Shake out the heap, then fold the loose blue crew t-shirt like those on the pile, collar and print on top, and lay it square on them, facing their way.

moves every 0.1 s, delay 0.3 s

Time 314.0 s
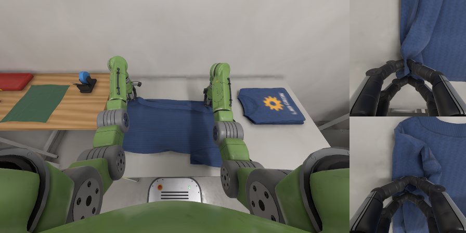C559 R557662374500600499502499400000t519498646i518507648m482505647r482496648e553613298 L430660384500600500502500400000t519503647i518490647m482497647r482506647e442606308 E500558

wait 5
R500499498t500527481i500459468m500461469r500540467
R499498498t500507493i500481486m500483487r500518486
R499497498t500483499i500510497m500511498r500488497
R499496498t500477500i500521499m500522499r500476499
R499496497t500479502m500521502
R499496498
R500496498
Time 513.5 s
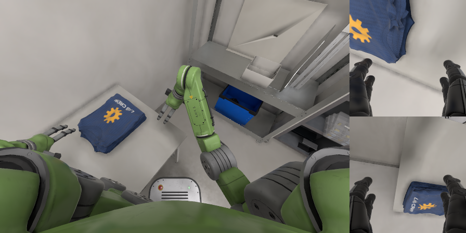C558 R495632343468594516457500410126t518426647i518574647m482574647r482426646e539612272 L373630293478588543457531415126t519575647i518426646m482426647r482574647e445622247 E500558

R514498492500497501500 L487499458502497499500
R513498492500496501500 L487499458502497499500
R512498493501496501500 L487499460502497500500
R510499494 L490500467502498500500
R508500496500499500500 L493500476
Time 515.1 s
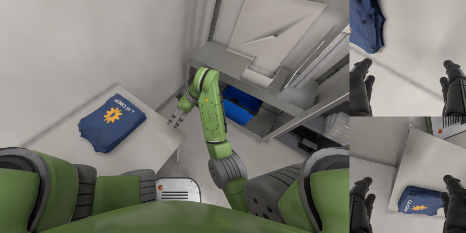C558 R505630337465593513465500406126t518426647i518574647m482574647r482426646e545612266 L361630260476585547464538415126t519575647i518426646m482426647r482574647e441617242 E500558

hold
hold
hold
hold
hold
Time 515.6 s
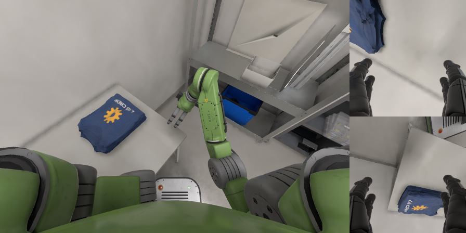C558 R505630338465593513465500406126t518426647i518574647m482574647r482426646e545612266 L361630261476585547464538415126t519575647i518426646m482426647r482574647e441617242 E500558

hold
hold
hold
hold
hold
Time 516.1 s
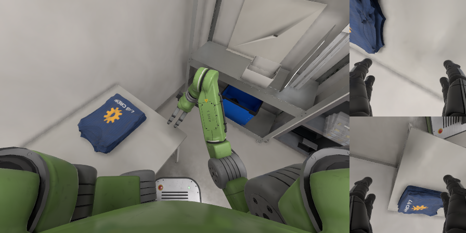C558 R505630338465593513465500406126t518426647i518574647m482574647r482426646e545612266 L361630261476585547464538415126t519575647i518426646m482426647r482574647e441617242 E500558

done
